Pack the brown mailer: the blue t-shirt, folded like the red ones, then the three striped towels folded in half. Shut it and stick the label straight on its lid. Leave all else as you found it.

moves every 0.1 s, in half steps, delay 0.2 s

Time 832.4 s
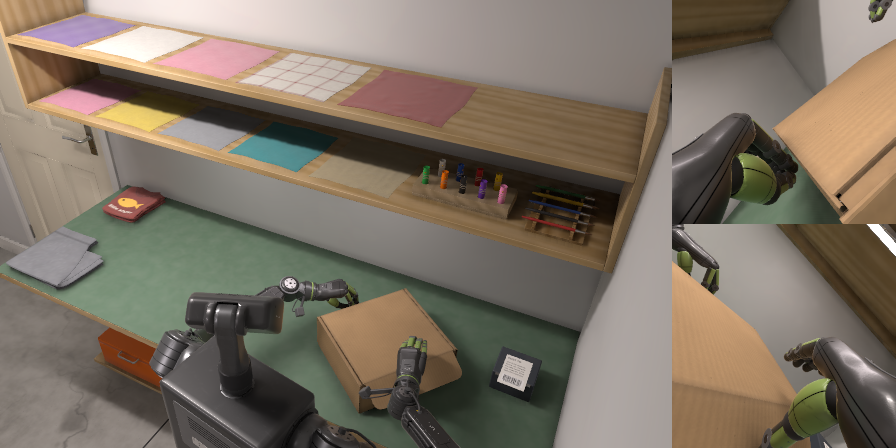C535 R555803520527575560504437578096t513485621i521605624m504606625r488607622l472603603e575776402 L516818589564577506424564492000t514460624i522451625m504451625r488449622l472447609e415796533

R491508511t506500500
R490504513
R490502515
R490498515
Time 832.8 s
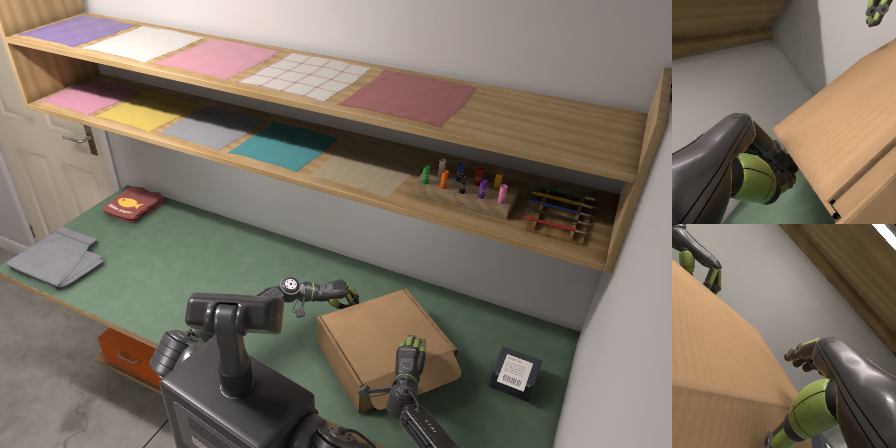C535 R554804522527576560503437578096t510482618i521605624m504606625r488607622l472603603e575777404 L516818589564577506424564492000t513460624i522451625m504451625r488449622l472447609e415796533

R489496512
R489494512
R489492512
R490488510
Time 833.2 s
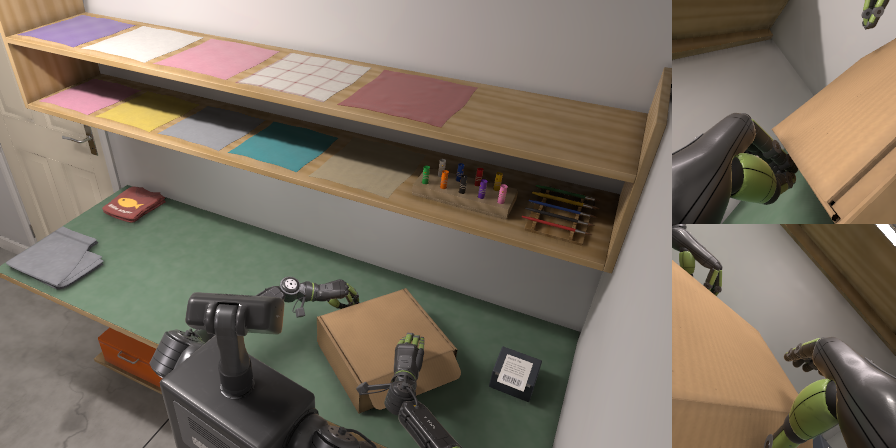C535 R554803523527576560503438578096t509478616i521605624m504606625r488607622l472603603e575777407 L516818589564577506424564492000t513460624i522452625m504451625r488449622l472447609e415796533

R491486509
R491486509
R492488507t509506504 Li501497500
R494490506
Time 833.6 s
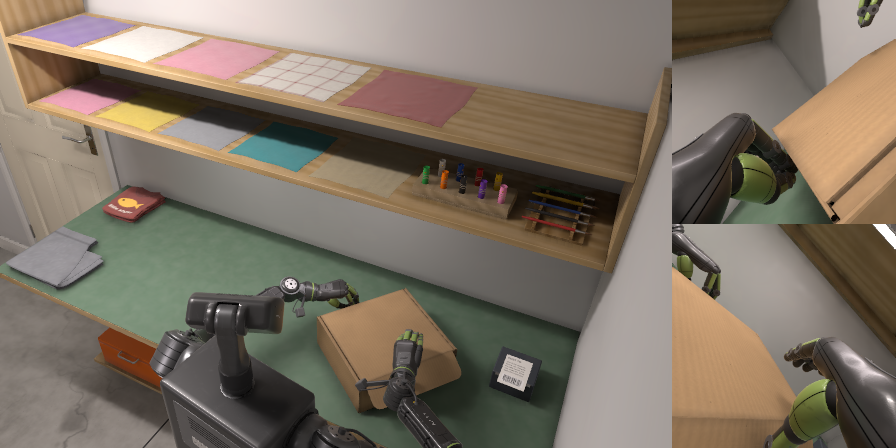C535 R553801525527576560503437578096t510478616i521605624m504606625r488607622l472603603e575777408 L516818589564577506424564492000t513460624i521452625m504451625r488449622l472447609e415796533

R495492504e501498507
Re502498505
hold
hold
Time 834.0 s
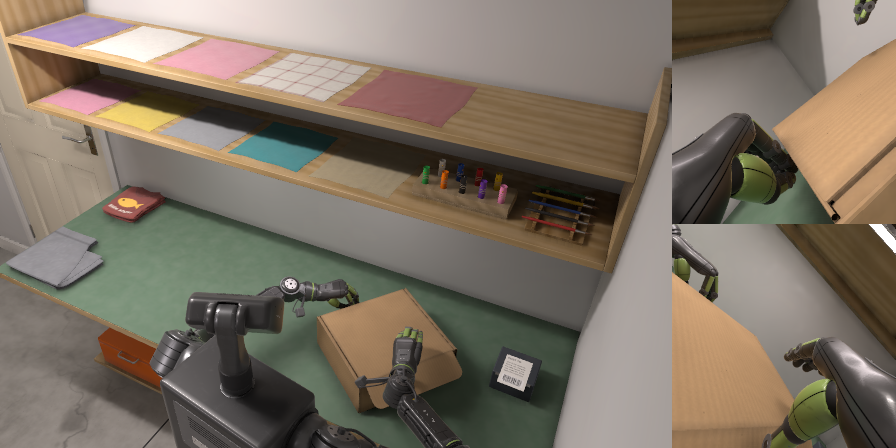C535 R553800525527576560503437578096t512478617i521605624m504606625r488607622l472603603e576776409 L516818589564577506424564492000t513460624i522451625m504451625r488449622l472447609e415796533

hold
R497496501
R498494499
R501488498503498502500
R505484496503496504500
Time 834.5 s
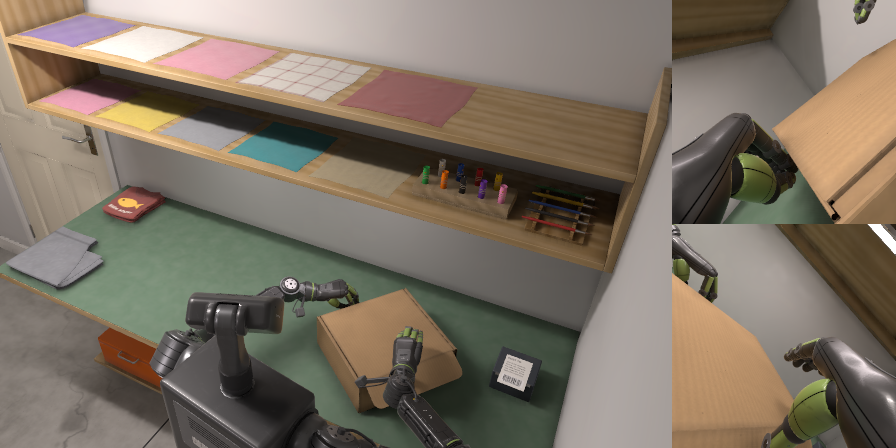C535 R553799525526576560504437578096t513479617i521605624m504606625r488607622l472603603e576775409 L516818589564577506424564492000t513460624i522451625m504451625r488449622l472447609e415796533

R508482493503494504500
R509484491503494504500
R513490489500492504500t498503503
R510494485498490503500t497504503
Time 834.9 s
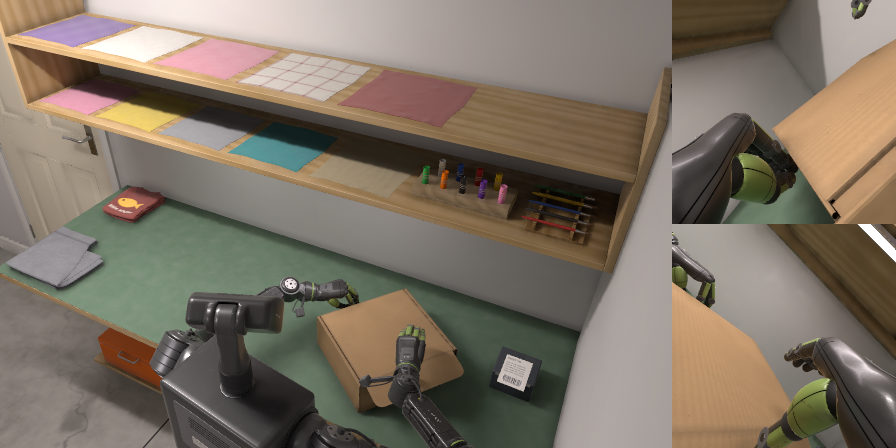C535 R554797524522576562502436577096t518483620i521605624m504606625r488607622l472603603e577772405 L516818589564577506424564492000t513460624i522451625m504451625r488449622l472447609e415796533

R509498480498486503500
R506502476495484504500
R506504476495482504500
R503508479495482504500
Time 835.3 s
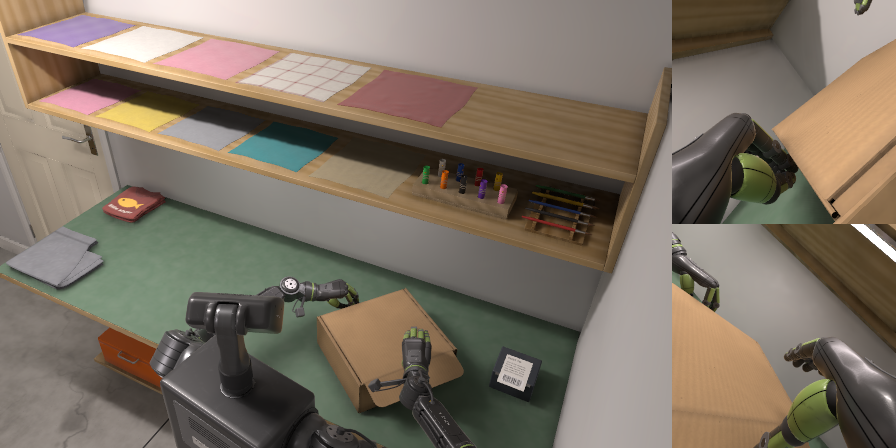C535 R556797520514578562496438579096t516487623i521605624m504606625r488607622l472603603e578768399 L516818589564577506424564492000t513460624i522451625m504451625r488449622l472447609e415796533

R502510485497482505500 Li500498500
R499512493500484509500
R497516498503484511500
R496520500504484509500
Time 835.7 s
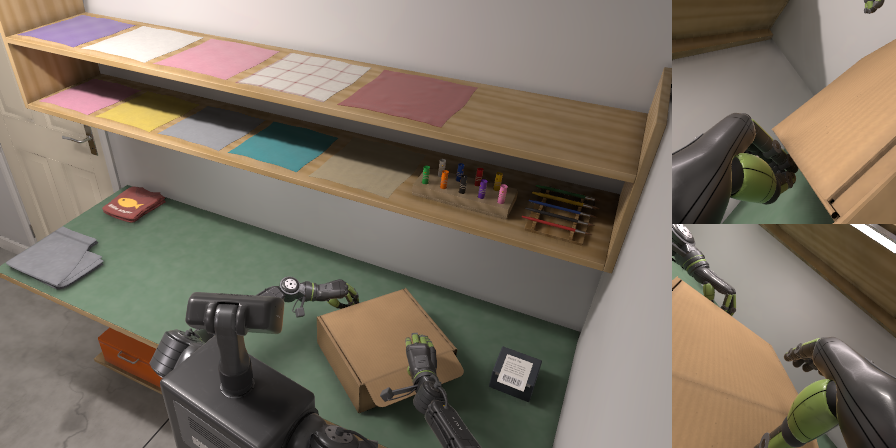C535 R556799517502579561488439579096t516487623i521605624m504606625r488607622l472603603e579764396 L516818589564577506424564492000t513460624i522451625m504451625r488449622l472447609e415796533

R495520502507484508500
R496518503509486509500
R496518503513492510500
R497516501517498510500
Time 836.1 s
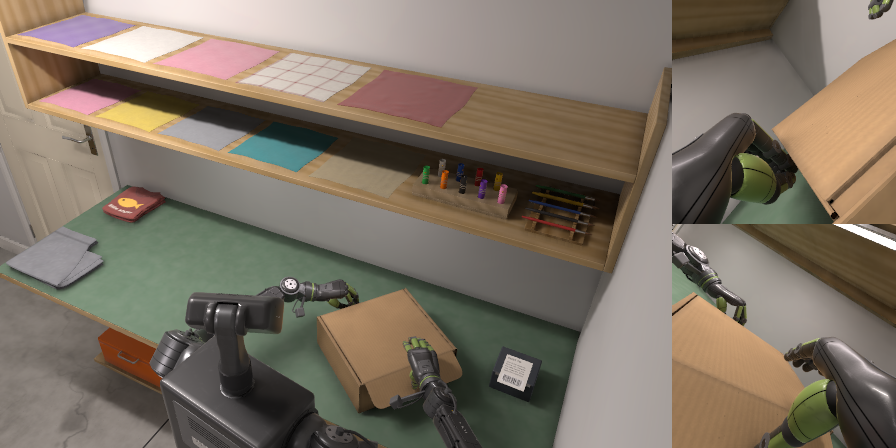C535 R555803518490576564484435574096t515488623i521605624m504606625r488607622l472603603e578766396 L516818589564577506424564492000t513460624i522451625m504451625r488449622l472447609e415796533

R497514501520500509500
R496514503520500509500
R498512503520500509500
R497512505520500509500
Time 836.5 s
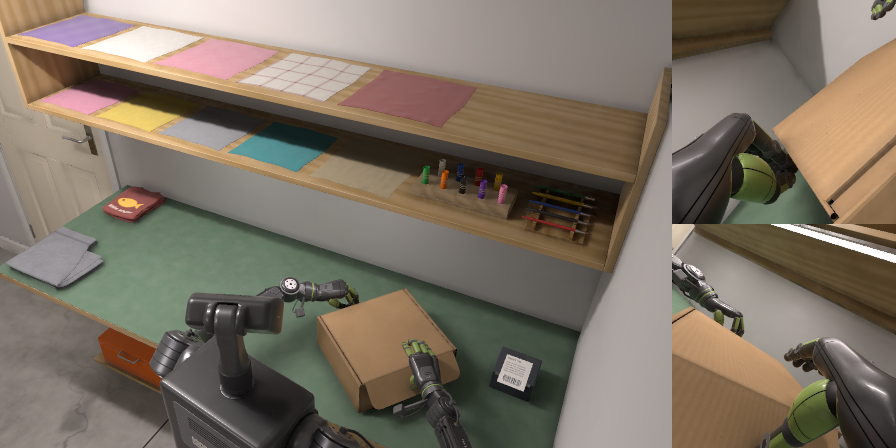C535 R555804518484566573487425565096t514487623i521605624m504606625r488607622l472603603e573778393 L516818589564577506424564492000t513460624i521451625m504451625r488449622l472447609e415796533

R497510505518500508500t501501500
R495510504517502507500
R495508504515502506500t501502501 Li501497500
R496508507 Lt501497498
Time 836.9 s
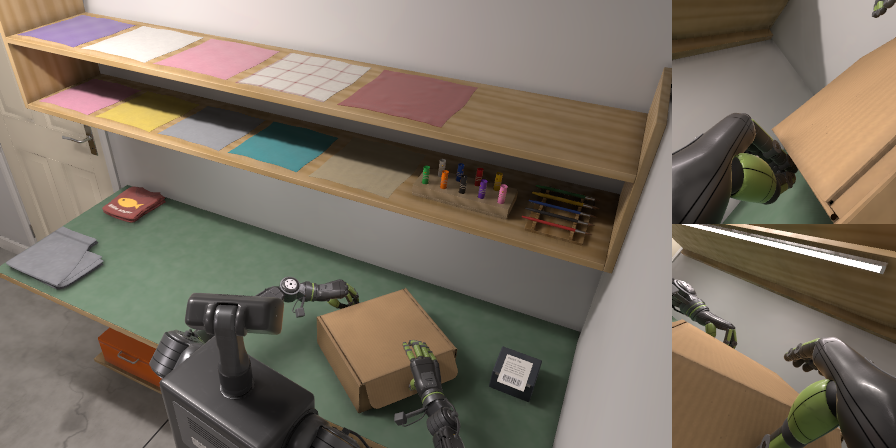C535 R555805518480556580492417556096t514486622i521605624m504606625r488607622l472603603e568787392 L516818589564577506424564492000t513460624i521452625m504451625r488449622l472447609e415796533

Rt502503501
Rt502504501
hold
R494508506505500503500t502505502
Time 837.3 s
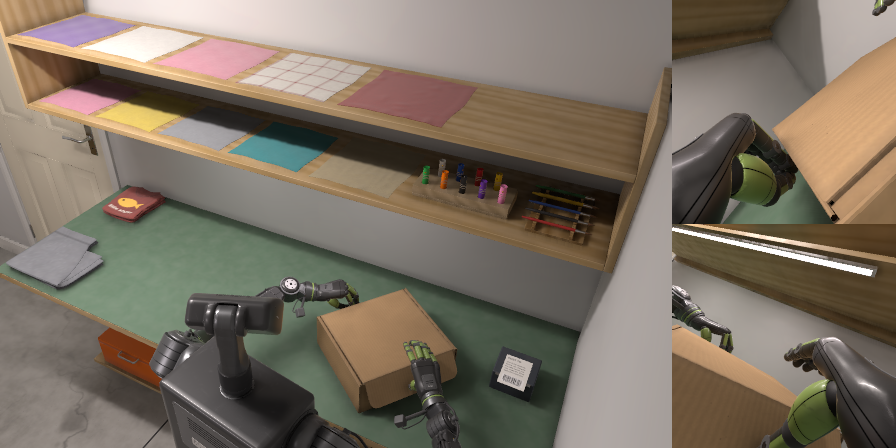C535 R555805518480554582493416554096t515486622i521605624m504606625r488607622l472603603e567789392 L516818589564577507424564492000t513460623i522452625m504451624r488449622l472447609e415796533

hold
Rt502506502
R494508506504502500500
R493508508506502501500
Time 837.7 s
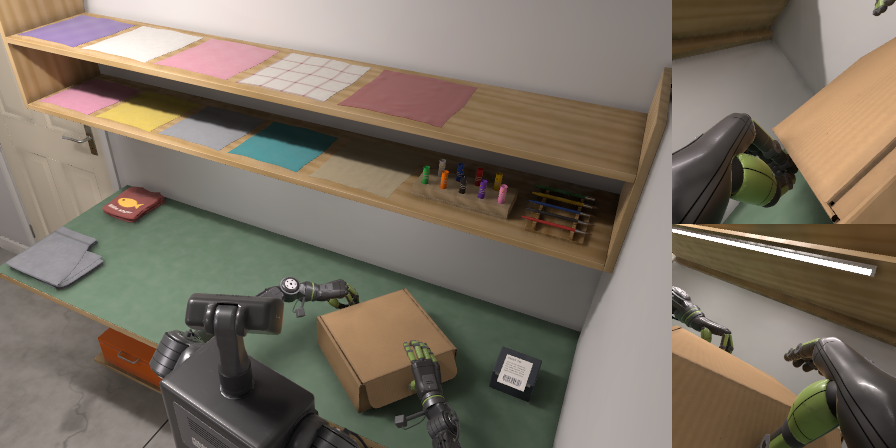C535 R555805518479554582493416554096t514486622i521605624m504606625r488607622l472603603e567789392 L516818589564577507424564492000t513460623i522452625m504451624r488449622l472447609e415796533

Rt503506502
R492508510510500503500
R491508511513500505500t503507502
R491508511515500506500t503508502
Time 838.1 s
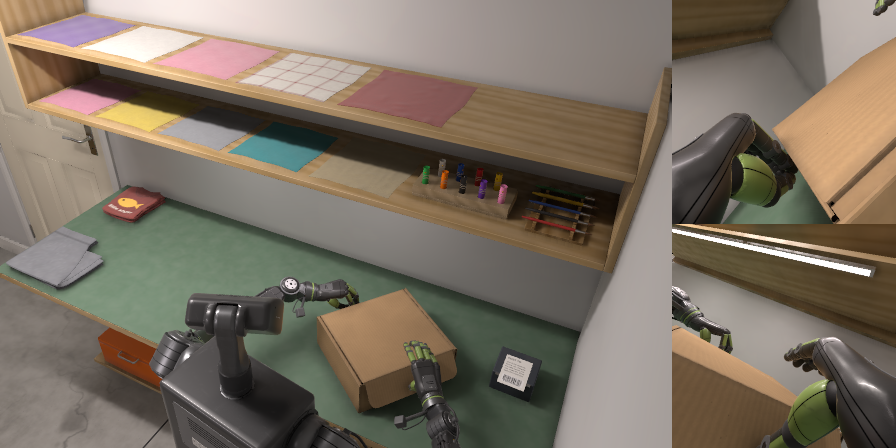C535 R555805518479552583494415552096t515486622i521605624m504606625r488607622l472603603e566790392 L516817589564577507424564492000t513460623i522452625m504451624r488449622l472447609e415796533

R490506513517502507500
R490504515518502508500t503510503
R490502515518500508500
R490498513518500508500t504509503
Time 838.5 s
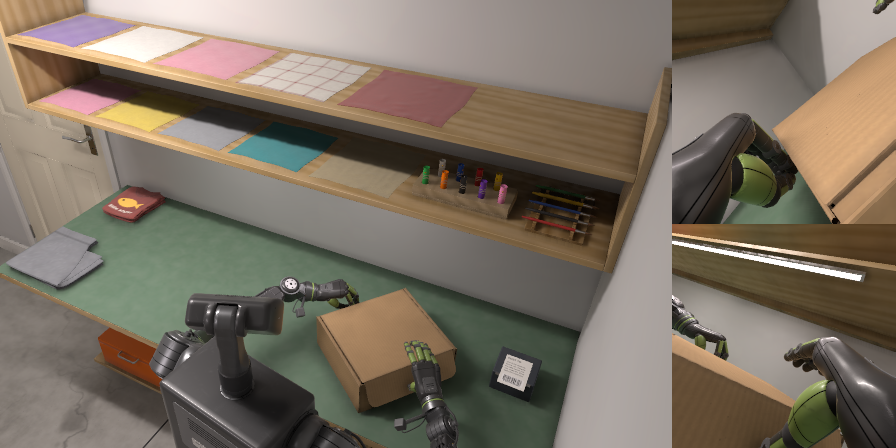C535 R555805519478545586497411546096t514485622i521605624m504606625r488607622l472603603e563795393 L516817589564577507424564492000t513461623i522453625m504451624r488449622l472447609e415796533

R490496510518500508500t504509502
R490494510518500508500 Lt501496499i501495501
R490492510517502507500
R491486509516502509500t505509502 Lt501496499
